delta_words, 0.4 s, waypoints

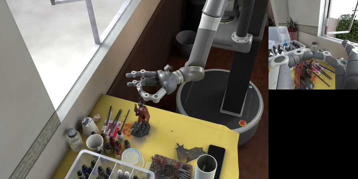R -65 1035 886, -91 0 -42, -42 0 91, 0, tips 0 -13 156, 30 92 177, 0 8 158, -30 93 177. Camera 1253, -6 75 66, 100 8 0

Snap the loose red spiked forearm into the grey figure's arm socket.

R right 38 up 51 away 18 tipaway 0 open 57t500472503i500532481m500531503r500531480
